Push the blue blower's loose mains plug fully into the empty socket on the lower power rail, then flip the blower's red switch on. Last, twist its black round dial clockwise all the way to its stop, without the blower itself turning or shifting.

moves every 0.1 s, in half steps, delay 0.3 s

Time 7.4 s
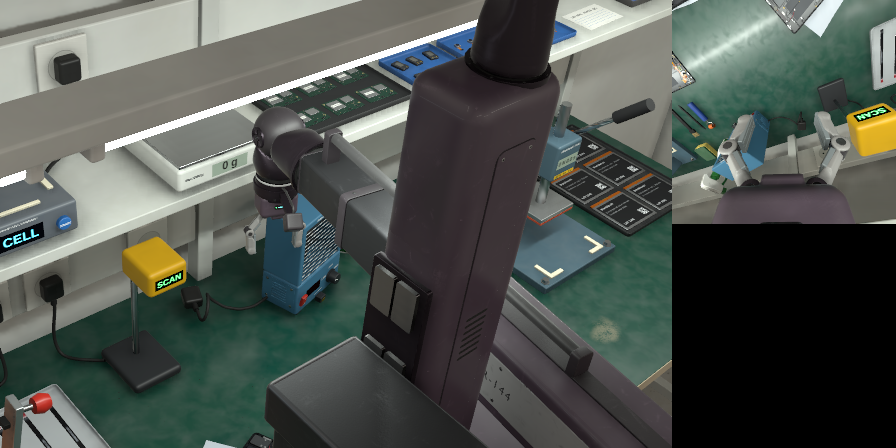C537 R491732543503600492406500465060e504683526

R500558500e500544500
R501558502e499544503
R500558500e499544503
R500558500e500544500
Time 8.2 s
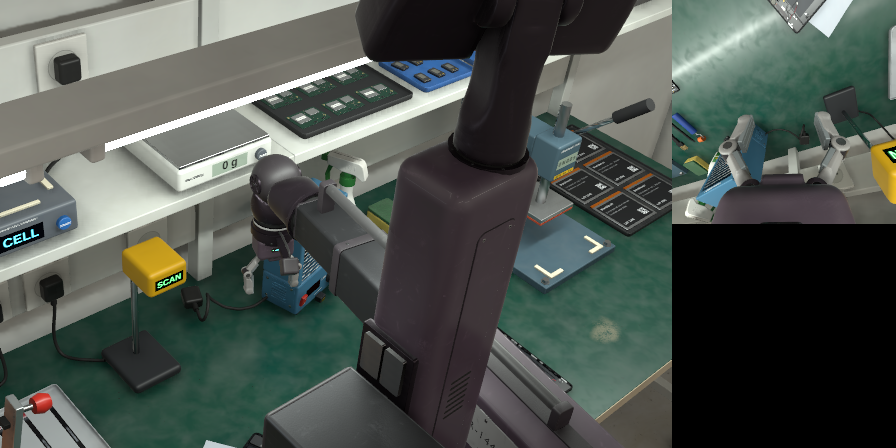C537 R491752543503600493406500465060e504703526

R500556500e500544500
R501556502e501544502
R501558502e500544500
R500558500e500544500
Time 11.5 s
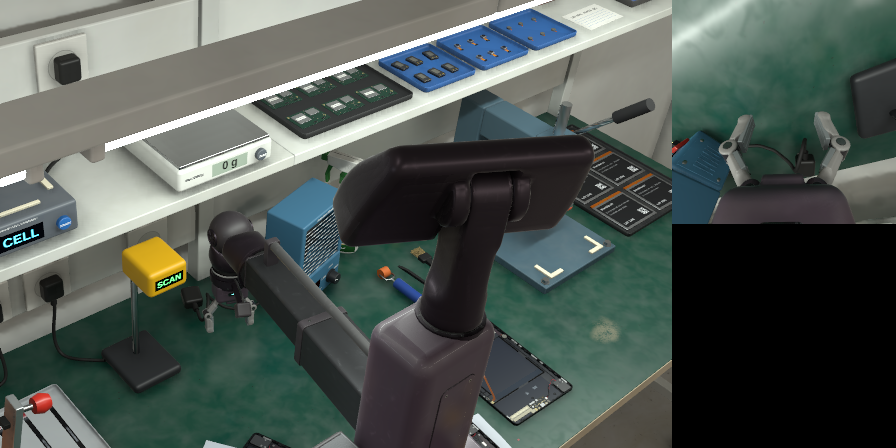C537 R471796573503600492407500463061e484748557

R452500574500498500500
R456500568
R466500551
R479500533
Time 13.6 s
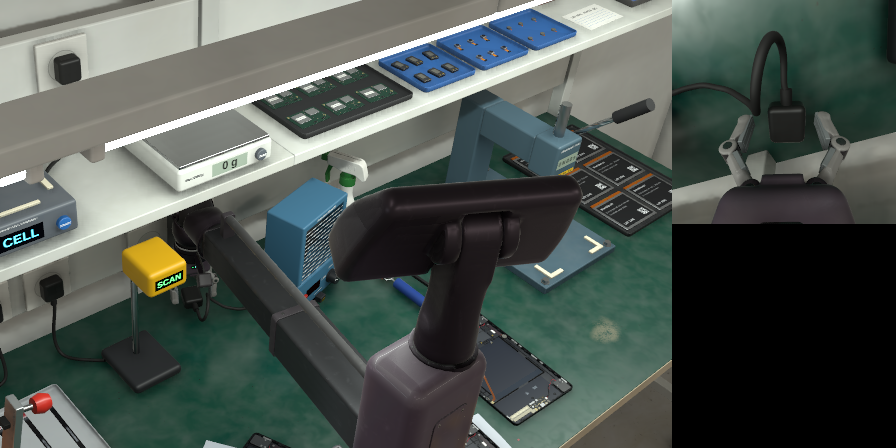C537 R455807597504600492407500462061e468758581

R500500500500500500460
R501500502500500500460
R503500501500500500462
hold
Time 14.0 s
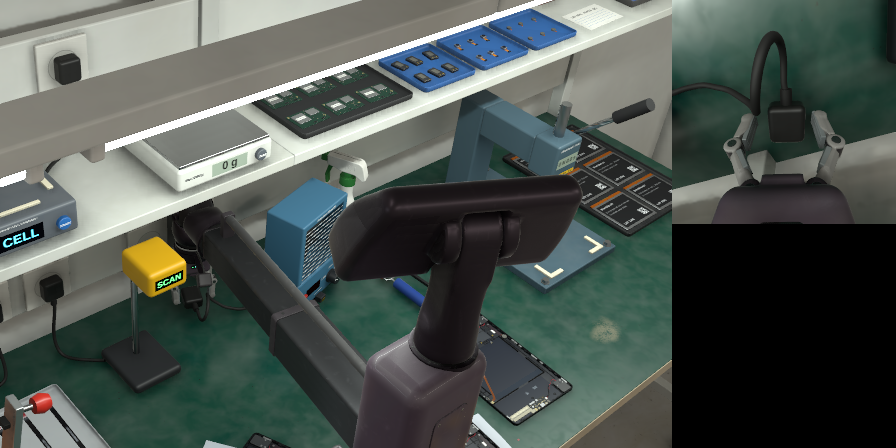C537 R455807597504600492407500462044e468758581

R500500500501500502500
R500502500506500504500
R500502500511500508500
R500502500521500514500
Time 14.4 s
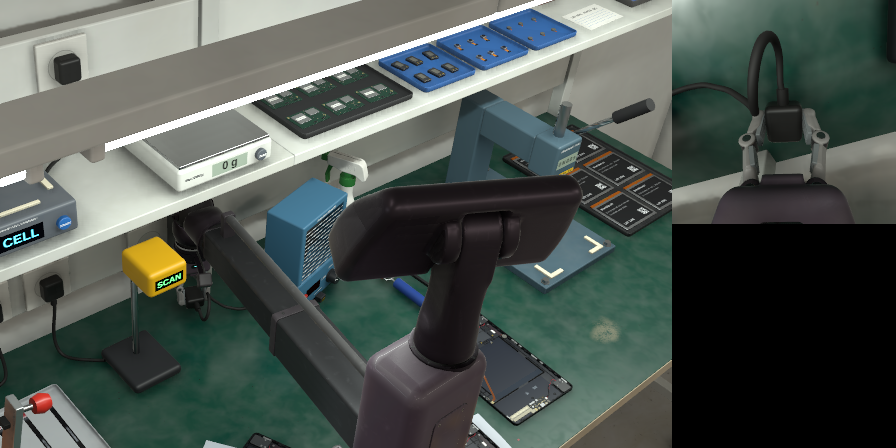C537 R455807597503600492407500462035e468758581

R501498502529498521500
R501494502535498525500
R502486499537498524500
R501478497537496524500
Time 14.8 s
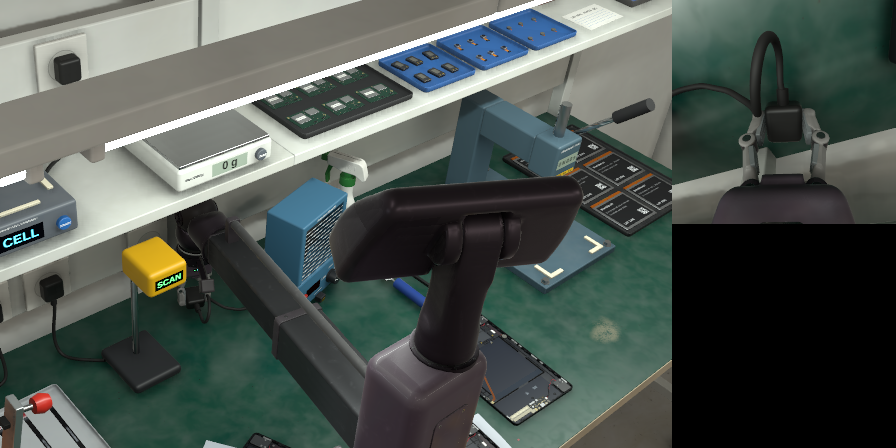C537 R455807597496600503408497462035e473758574

R501472497537494524500
R501466497540492525500
R499462494539492523500
R495458489539492523500
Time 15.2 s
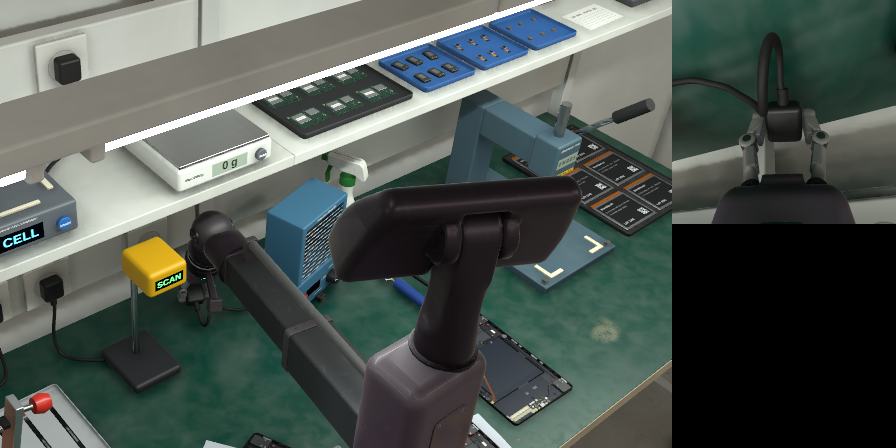C537 R455804597480595526409492459035e480758564

R493452486539492523500
R492448484539492523500
R491444482539492523500
R491438482540492522500
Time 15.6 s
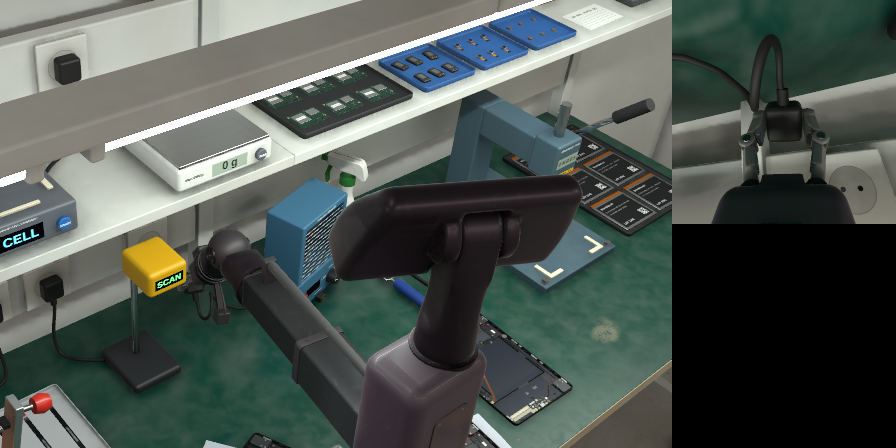C537 R454795595461576552414490450035e489758548

R491434482540492522500
R490432480540494522500
R490430480540496522500
R491430482538496521500
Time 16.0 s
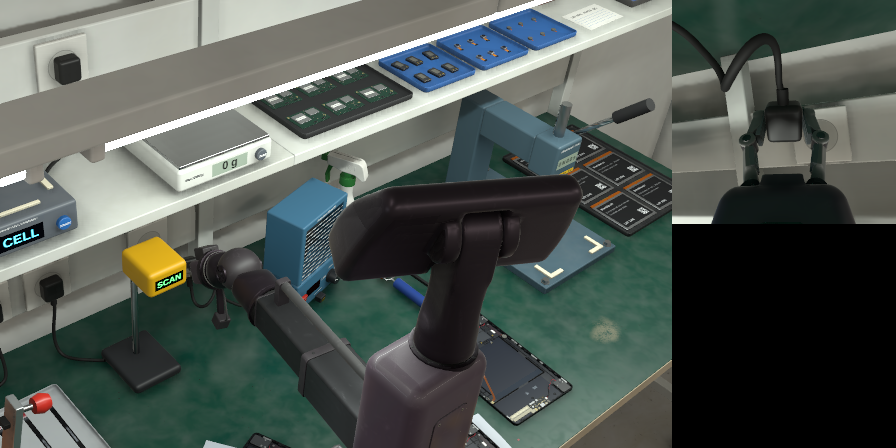C537 R453783592447551568419492442035e494758538

R490434485535496520500
R492448488528496515500
R495464491519498511500
R497480495
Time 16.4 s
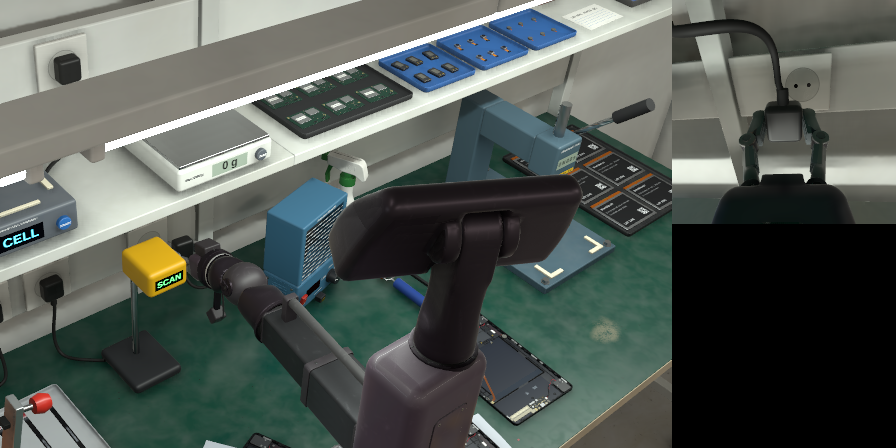C537 R451770588439525575422497438035e496758532

hold
hold
hold
R497502499
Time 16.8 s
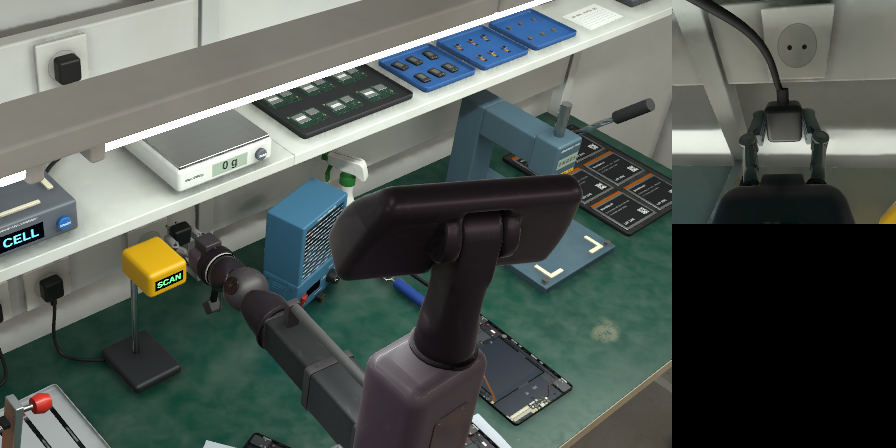C537 R450763586437509577423501437035e496758529

R497516499e497518499
R496534497e497534499
R495550498e497544499
R497554499e498544501
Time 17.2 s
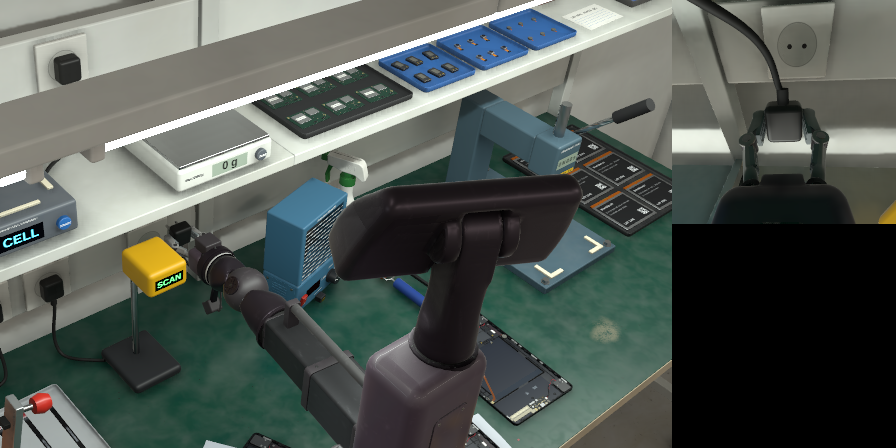C537 R450763586437509577423501436035e496758529

R500552500501500502500e498544501
R500546500e500544500
R500532500e500538500
hold
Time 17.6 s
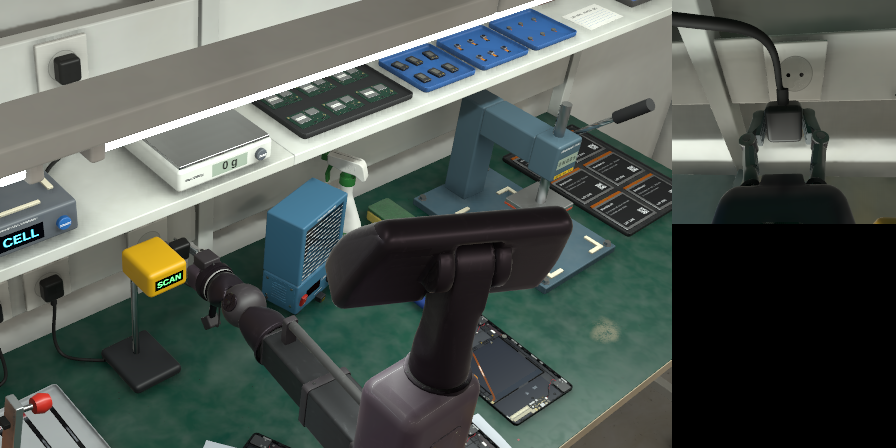C537 R450773586437510577423500436035e496767529

hold
hold
hold
hold
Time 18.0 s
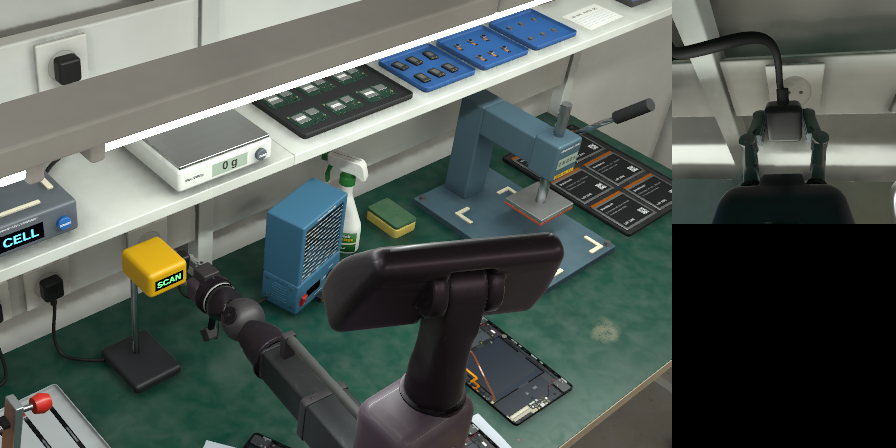C537 R450778586437509577423500436035e496774529

R500492500e500494500
R500480500e500480500
R500466500e500468500
R500464500e500466500
R500476500e500478500
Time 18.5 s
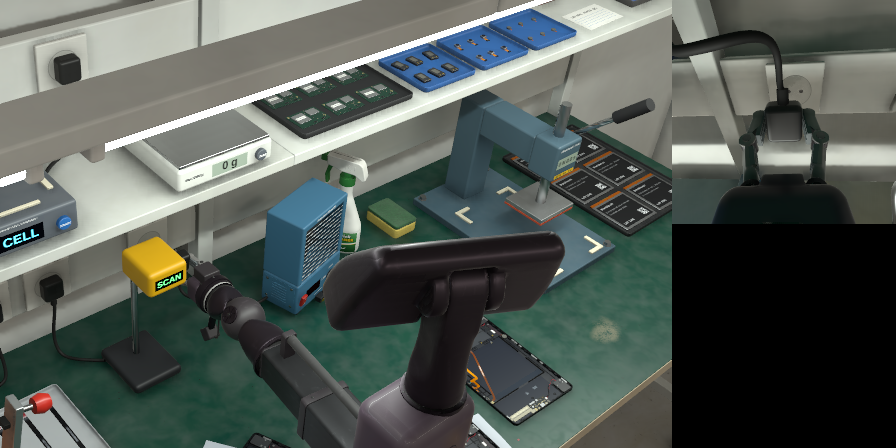C537 R450777586437509577423500436035e496772529

hold
hold
R500500500
hold
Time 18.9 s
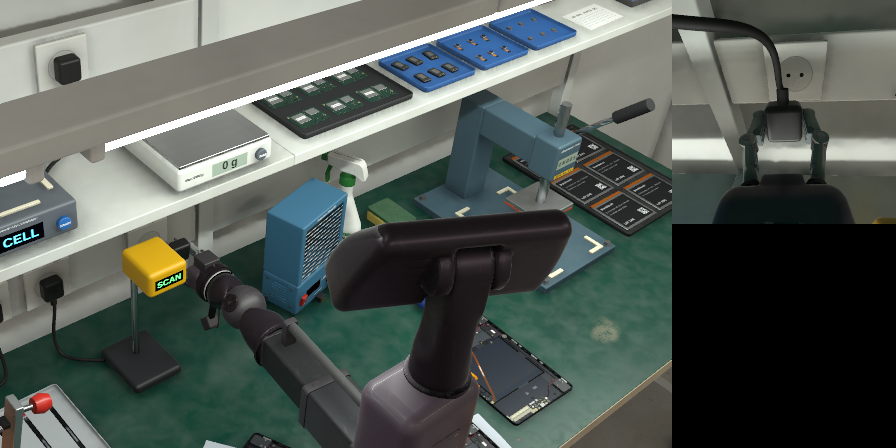C537 R450771586437509577423500436035e496767529

hold
R492504502497500499500
R485512506494498496500
R474520511491496491500
R470524516488496490500
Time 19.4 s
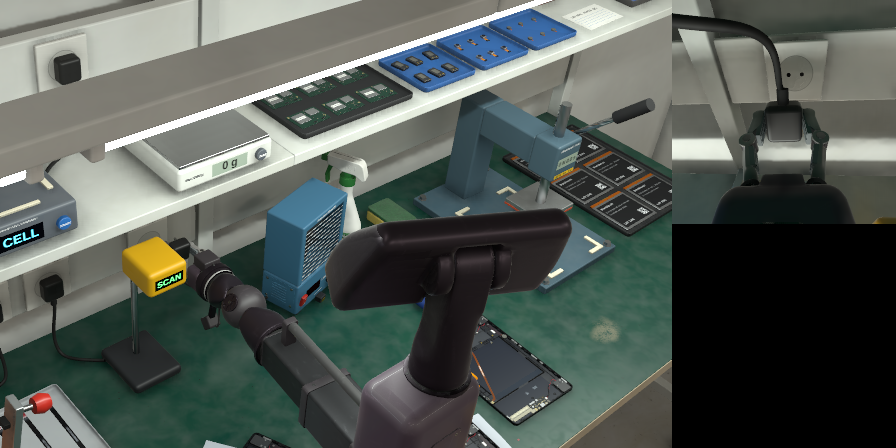C537 R450772586437509577423500436035e496767529

R470522516489498492500
R473516514492498493500
R479508515
R481502516
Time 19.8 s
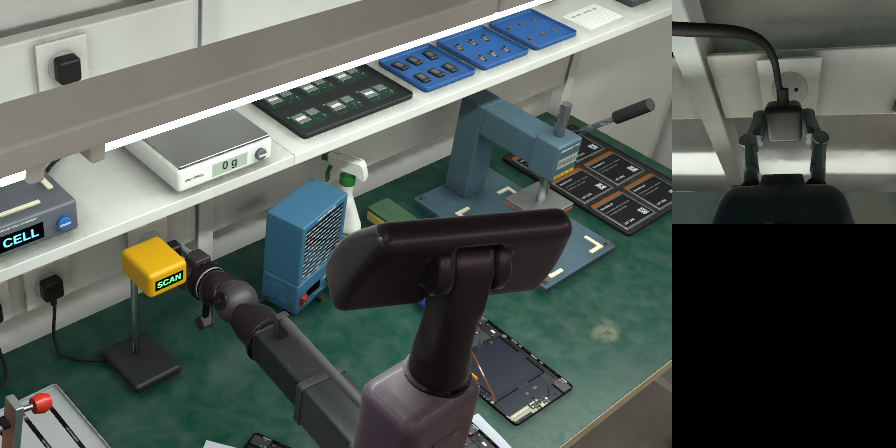C537 R444776589436518574424500435035e490767534

R483500515
R486498516
R486498516
R486498516
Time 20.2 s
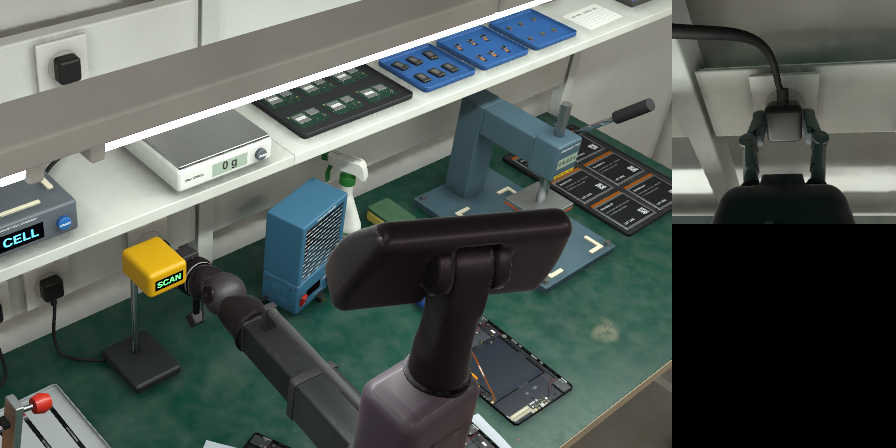C537 R440778592436522573425501434035e486767538

R483498520
R483498520
R481498521501500502500
R480500522
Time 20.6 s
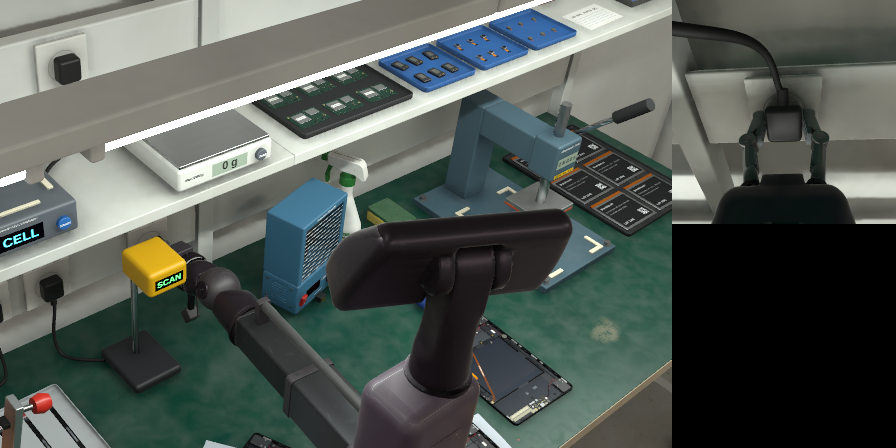C537 R437778595436522573425501434035e484767540

hold
R486500516
hold
hold
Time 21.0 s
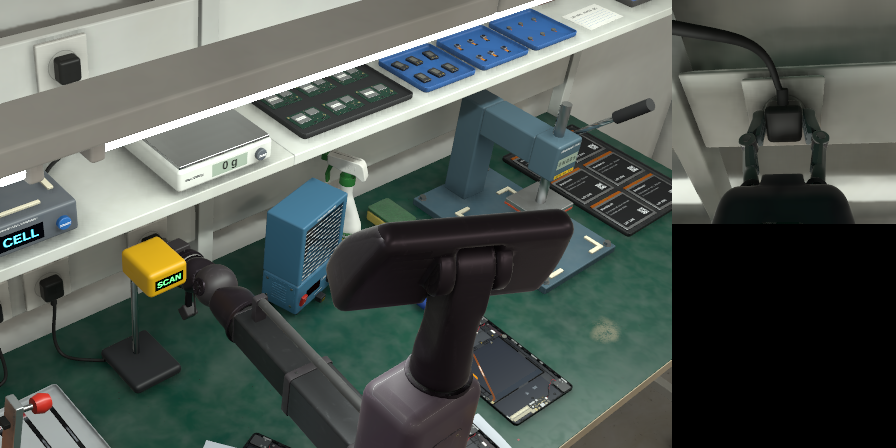C537 R437778596436523573425500434035e483767541

R491498509
R497498504501500502513
R499498503
hold
R502498499
R503500496
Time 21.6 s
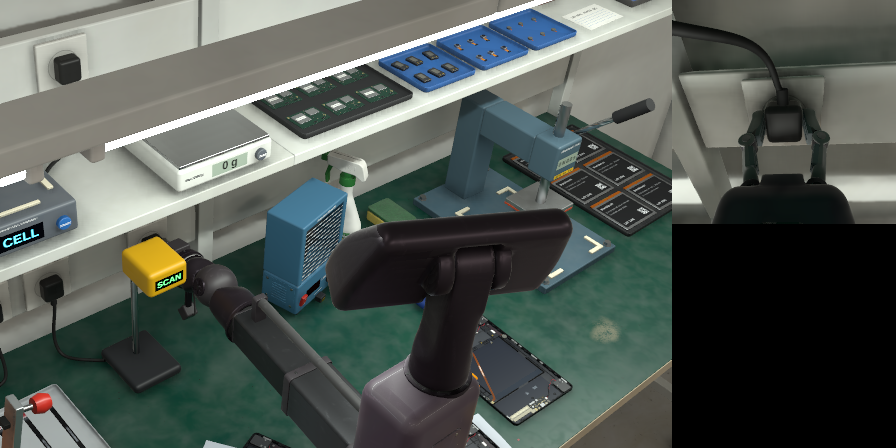C537 R436778596435522573425500434039e484767541

R511500487
R522502477
R527502470499500498500
R524502472
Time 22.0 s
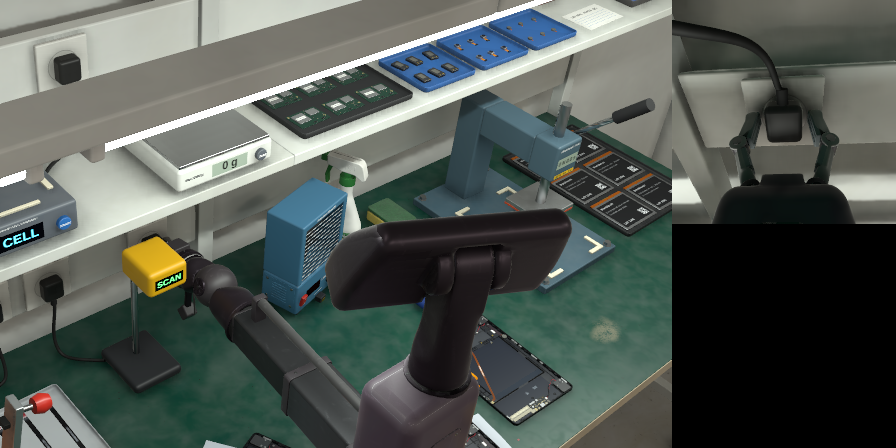C537 R437778596435522573425500434048e484767541

R514500484
hold
R500500500500500500460
R500500500500500500460
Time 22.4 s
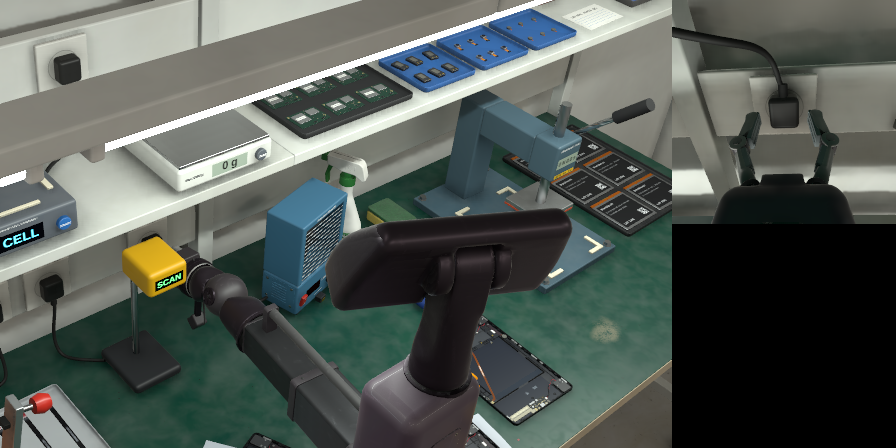C537 R442778590436523573425500434048e488767536

R500500500500500500460
R500500500500500500462
hold
hold
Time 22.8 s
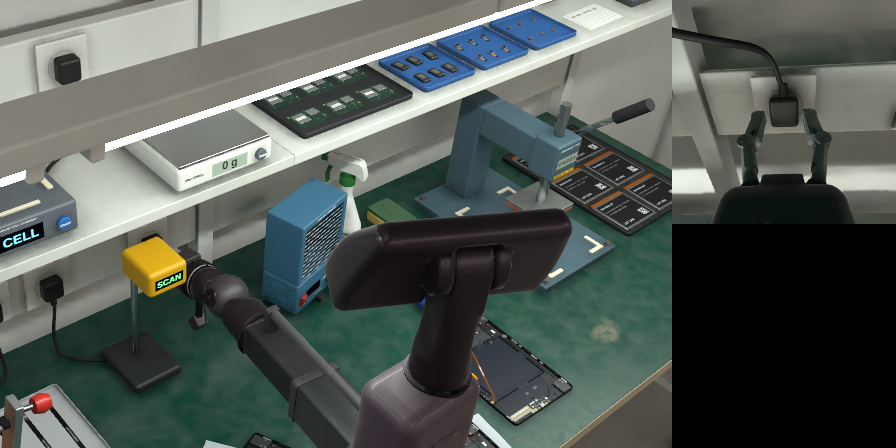C537 R442779590436523573425500434032e489767535

hold
hold
R501500502
R496500506
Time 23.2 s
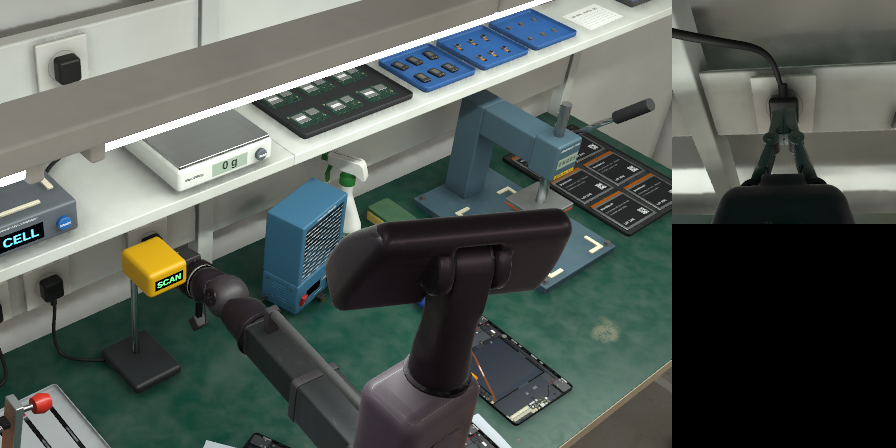C537 R442779590436523573425500434000e489767535

R490500512
R487500514
R488500515
R489502514
R485502519498500501500
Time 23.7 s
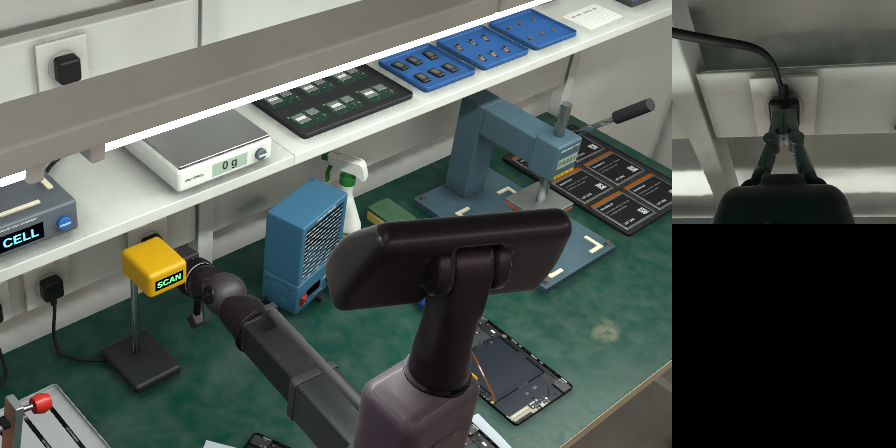C537 R440779592436523573425500434000e487767537

R482502523
R480502526
R478502527
hold
